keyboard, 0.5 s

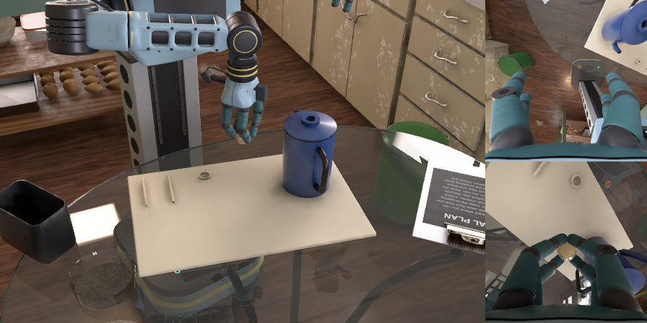R -5 665 977, -1 100 0, 45 0 89, 0, tips 19 -5 130, 19 9 130, -19 13 130, -19 -11 130. L 271 480 1249, 0 100 0, -82 0 -57, 112, tips 19 66 131, 19 -66 131, -19 -66 131, -19 66 131. Camera 1614, 0 60 80, 100 0 0

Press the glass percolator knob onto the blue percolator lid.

R> d99 r29 w36
